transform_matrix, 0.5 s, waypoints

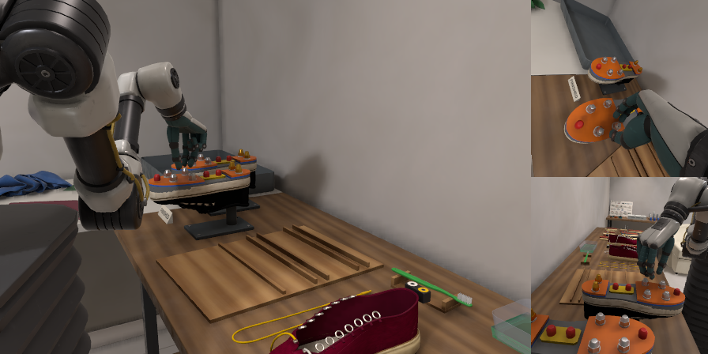R 575 -259 199, -1 2 -100, 88 -47 -2, 21, tips 15 28 125, 23 65 126, 6 65 126, -10 40 66, -21 39 59. Base. Camera -496 -360 418, 97 -9 -24, -10 -100 -1
matrix: 0.467 0.884 -0.006 0.575 0.884 -0.466 0.022 -0.259 0.017 -0.016 -1.000 0.199; gripper: 0.021; thumb: 0.015 0.028 0.125; index: 0.023 0.065 0.126; middle: 0.006 0.065 0.126; ring: -0.010 0.040 0.066; little: -0.021 0.039 0.059
base: 0.000 0.000 0.000

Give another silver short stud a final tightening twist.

matrix: -0.180 0.984 -0.010 0.579 0.984 0.180 0.012 -0.274 0.014 -0.008 -1.000 0.191; index: 0.023 0.064 0.126; middle: 0.007 0.065 0.125; little: -0.022 0.040 0.059
